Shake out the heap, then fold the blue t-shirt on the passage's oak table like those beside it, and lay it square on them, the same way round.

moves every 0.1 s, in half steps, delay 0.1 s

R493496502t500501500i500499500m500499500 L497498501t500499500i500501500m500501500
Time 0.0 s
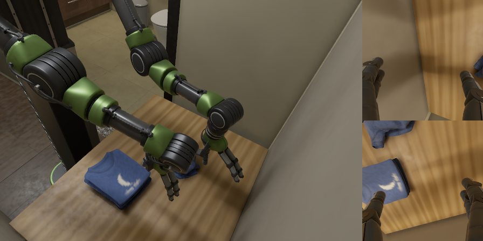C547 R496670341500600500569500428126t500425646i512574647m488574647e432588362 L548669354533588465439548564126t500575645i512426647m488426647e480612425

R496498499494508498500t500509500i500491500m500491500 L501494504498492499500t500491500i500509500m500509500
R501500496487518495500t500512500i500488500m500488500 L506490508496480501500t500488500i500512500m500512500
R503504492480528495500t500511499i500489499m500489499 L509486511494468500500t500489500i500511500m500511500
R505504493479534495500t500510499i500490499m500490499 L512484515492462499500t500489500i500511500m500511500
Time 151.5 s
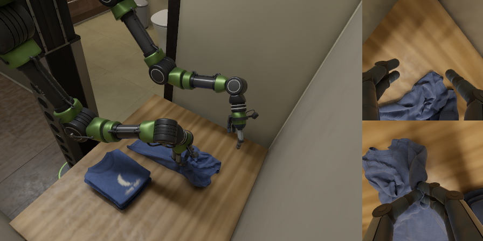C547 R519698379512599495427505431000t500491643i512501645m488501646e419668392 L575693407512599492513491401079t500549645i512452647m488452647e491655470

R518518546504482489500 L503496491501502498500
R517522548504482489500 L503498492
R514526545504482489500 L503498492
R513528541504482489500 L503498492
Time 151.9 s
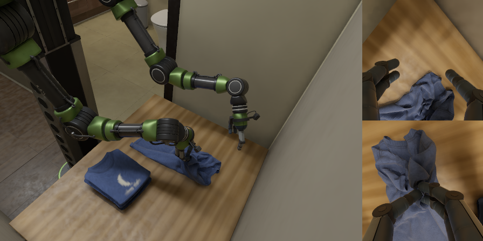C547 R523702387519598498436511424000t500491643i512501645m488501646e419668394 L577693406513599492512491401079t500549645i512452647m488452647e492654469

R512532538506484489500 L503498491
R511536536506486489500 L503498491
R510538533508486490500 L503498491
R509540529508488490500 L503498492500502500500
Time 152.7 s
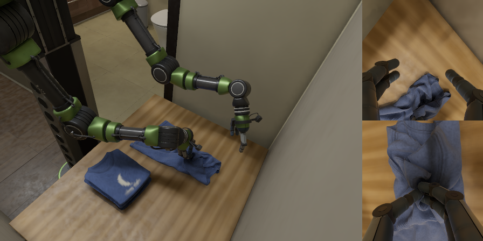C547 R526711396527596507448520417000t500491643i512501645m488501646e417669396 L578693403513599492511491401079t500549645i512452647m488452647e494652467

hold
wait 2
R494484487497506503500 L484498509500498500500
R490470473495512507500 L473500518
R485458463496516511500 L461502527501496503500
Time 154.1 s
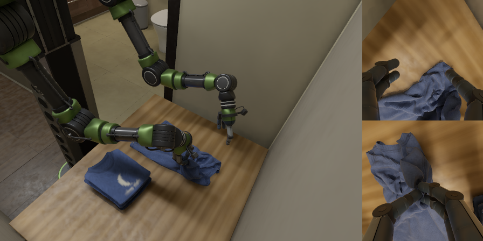C547 R519700380516599502429513431000t500491643i512501645m488501646e417669392 L564694414510599494516493402079t500549645i512452647m488452647e483662474

R472492446509520505500 L458502530501496503500
R474502447512518502500 L459502528501496503500
R474512447515518501500 L459502528501496504500
R476524447517518500500 L458502530501496503500
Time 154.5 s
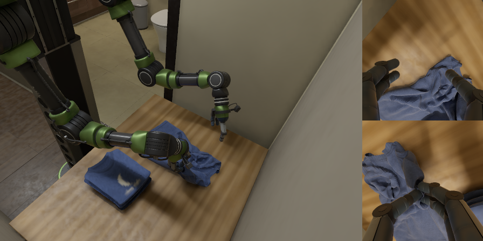C547 R514700370515599507421516441000t500491643i512501645m488501646e415669389 L556694419508600495518494402079t500549645i512452647m488452647e476666478

R476532447520518498500 L458502530501496503500
R479538450520518498500 L458502530503496503500
R478542452520518498500 L458500530503496503500
R480544459519516500500 L458502530502496505500
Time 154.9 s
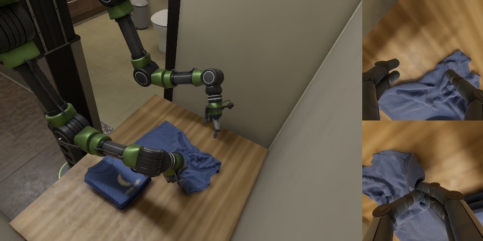C547 R511705362516598515416521450000t500491643i512501645m488501646e413669387 L551695423507600496520495402079t500549645i512452647m488452647e472669480

R481546462519514500500 L458502530501496504500
R482548466521514501500 L458502530501496503500
R483548469519512500500 L460502529501496503500
R488536479515510501500 L472500520
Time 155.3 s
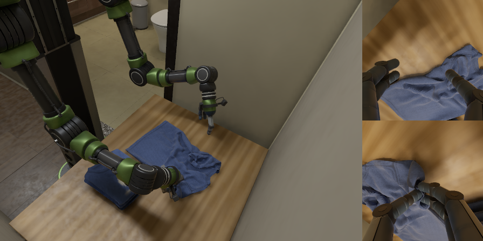C547 R508714356517595526412527461000t500491643i512501645m488501646e411669383 L543695428505600497523496403079t500549645i512452647m488452647e465672484

L483500511
R497506497
hold
hold
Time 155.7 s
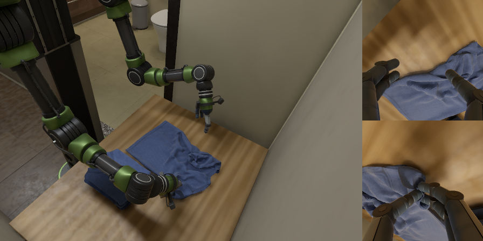C547 R507716354518594529411528464000t500491643i512501645m488501646e411669382 L541695430505600497524496403079t500549645i512452647m488452647e463672485

Rt500528482i500478486
Rt500519489i500488492m500486491
Rt500500498i500508499m500507498
Rt500485502i500520501m500521501
Rt500481503i500523502m500523501
Rt500484503i500518502m500518501
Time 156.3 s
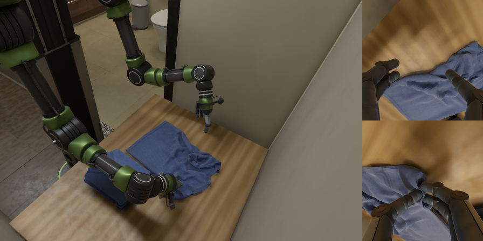C547 R507716354518594529411528464003t500488643i512509645m488509645e411669382 L541695430505600497524496403079t500549645i512452647m488452647e463672485

Rt500494501i500508501m500508501
Ri500502500m500502500
hold
Ri500499500
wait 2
R497494501 L497494501
R497484501e503484497 L497484501e503486499
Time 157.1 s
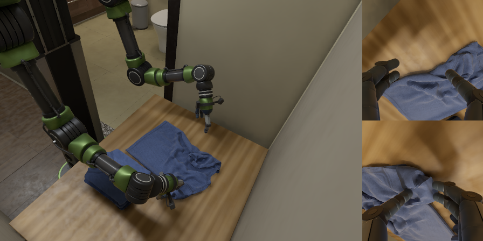C547 R507716354518594529411528464033t500474646i512524647m488525646e411669382 L541695430505600497524496403079t500549645i512452647m488452647e463672485

R497470501e503468497 L497468501e503470499
R500452500e503452497 L497452501e503454499
R499438502e503446497 L497438501e505446498
R499434502e503444497 L497434501e506444496
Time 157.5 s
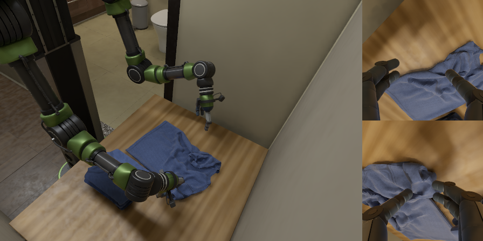C547 R507711354518594529411528464033t500474646i512524647m488525646e411665382 L541690430505600497524496403079t500549645i512452647m488452647e463669485

R497438501e503444497 L499438502e505444498
R497442501e503444497 L499442502e503444497
R498442499e503444497 L500442500e503444497
R498444499e503444497 L498444499e503444499
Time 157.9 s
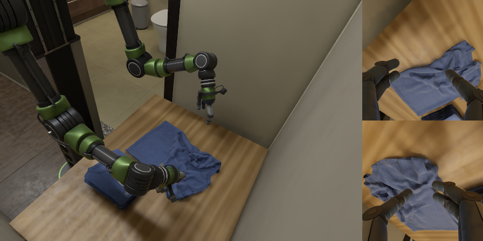C547 R507701354518594529411528464033t500474646i512524647m488525646e411657382 L541680430505600497524496403079t500549645i512452647m488452647e463660485

R497444501e503444497 L497444501e503444499
R497444501e503444497 L497446501e503444499
R499444502e503444499 L497444501e503444499
R499450502e503444497 L497450501e500446500
